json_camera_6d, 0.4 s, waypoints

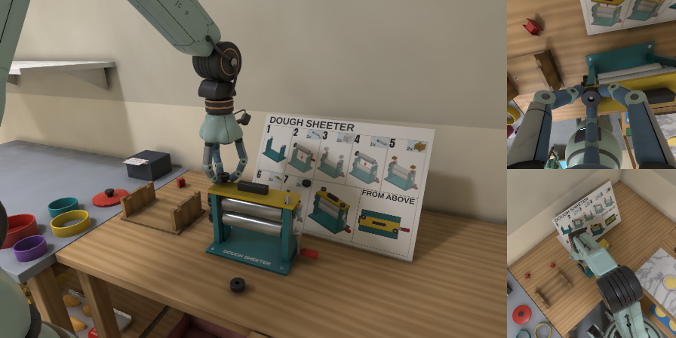R -71 15 684, 1 91 41, 41 37 -83, 24, tips 0 -20 146, 18 9 146, -17 10 145. Base. Camera 448, -2 -92 -39
{"arm": {"position": [-0.071, 0.015, 0.684], "rotation": [0.912, -0.174, 0.372, 0.411, 0.373, -0.832], "gripper": 0.024, "thumb": [0.000, -0.020, 0.146], "index": [0.018, 0.009, 0.146], "middle": [-0.017, 0.010, 0.145]}, "base": [0.000, 0.000, 0.000]}

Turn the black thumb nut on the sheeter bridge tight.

{"arm": {"position": [-0.071, 0.015, 0.684], "rotation": [0.927, 0.150, -0.345, -0.376, 0.379, -0.845], "gripper": 0.031, "thumb": [0.000, -0.025, 0.146], "index": [0.021, 0.012, 0.146], "middle": [-0.020, 0.012, 0.145]}, "base": [0.000, 0.000, 0.000]}
